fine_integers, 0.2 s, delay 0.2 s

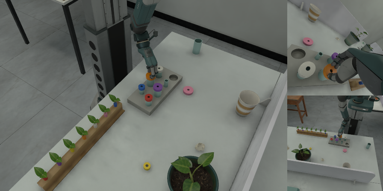R 351 -106 109, 1 0 -100, 92 -40 1, 24, tips 15 27 124, 23 65 125, 6 66 125. Base. Camera 918 -742 938, -45 46 -76, 72 70 0
35054,-10645,10866,26213,17261,111,2352,1478,2715,12407,2327,6538,12466,618,6595,12462,0,0,0

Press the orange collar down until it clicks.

35000,-10747,10959,26226,17314,95,2312,1495,2796,12404,2352,6713,12479,590,6618,12493,0,0,-1
